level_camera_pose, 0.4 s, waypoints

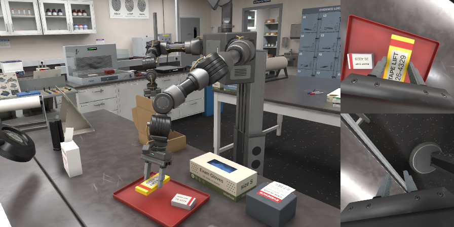R -131 450 1746, 0 100 0, 97 0 26, 34. L -81 510 874, -16 97 -19, -79 0 62, 55. Base. Camera 582, -1 28 96, 100 4 0
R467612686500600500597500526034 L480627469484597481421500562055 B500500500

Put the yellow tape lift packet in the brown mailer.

R467612687500600500597500526034 L489619489484597482426500567045
